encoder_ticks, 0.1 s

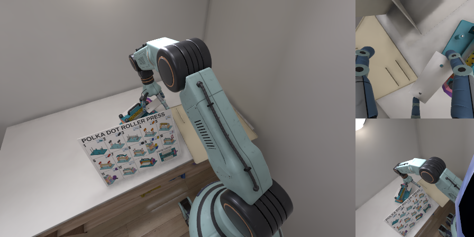R joints -8 45 70 -4 77 -10, 531 58 156, -30 -10 -95, 89 32 -32, 142, tips 0 -93 140, 67 40 148, -76 48 141. Torso joints 290. Base. Head -26 54. Camera 37 178 732, 52 -25 -81, -44 -90 0
1960,2556,2841,1997,2923,1933,142,0,-93,140,67,40,148,-76,48,141,290,0,0,2048,1754,2666

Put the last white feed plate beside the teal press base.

1903,2575,2812,2002,2941,1954,142,0,-93,140,54,39,151,-65,47,146,290,0,0,2048,1753,2666
